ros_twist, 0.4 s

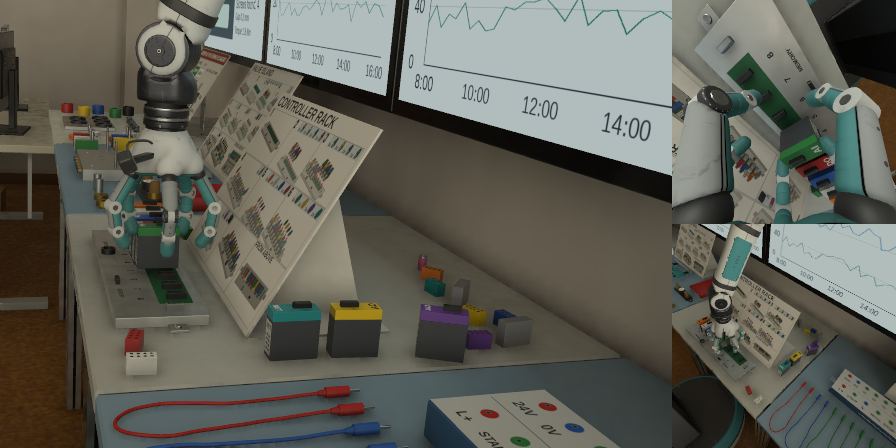R 257 -95 859, 1 2 -100, -2 100 2, 93, tips 0 -54 147, 51 -16 146, 34 44 147, -34 43 147, -51 -16 146. Base. Camera 124 -1185 1160, 32 92 -24, 95 -31 9

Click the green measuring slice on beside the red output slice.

twist: {linear: {x: 0.001, y: 0.000, z: -0.006}, angular: {x: 0.00, y: 0.00, z: 0.00}}
gripper: {position: 0.078}
thumb: {thumb_x: 0.000, thumb_y: 0.000, thumb_z: 0.000}
index: {index_x: 0.000, index_y: 0.000, index_z: 0.000}
middle: {middle_x: -0.008, middle_y: -0.003, middle_z: -0.005}
ring: {ring_x: 0.010, ring_y: 0.000, ring_z: -0.005}
little: {little_x: 0.000, little_y: 0.000, little_z: 0.000}
cmd_vel: {linear: {x: 0.000, y: 0.000}, angular: {z: 0.000}}
